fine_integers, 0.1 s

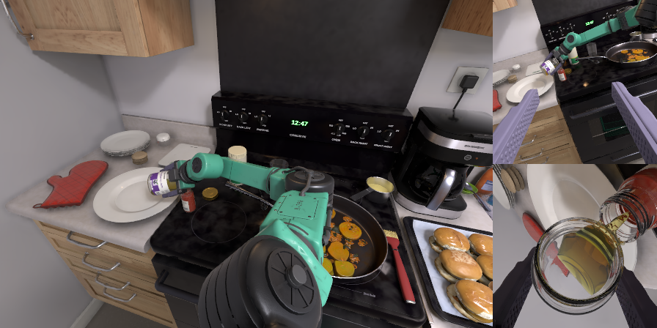R 425 -629 1032, 77 -27 -58, -28 66 -69, 69. L 423 82 1297, -27 -95 -18, -94 30 -15, 80. Camera 67 -89 1510, 13 -82 -56, -99 -16 0
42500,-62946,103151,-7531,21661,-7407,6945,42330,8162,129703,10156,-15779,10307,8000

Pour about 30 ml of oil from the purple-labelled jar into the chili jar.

42392,-62985,103305,-7480,21598,-7397,5912,42331,8203,129702,10145,-15778,10326,8000
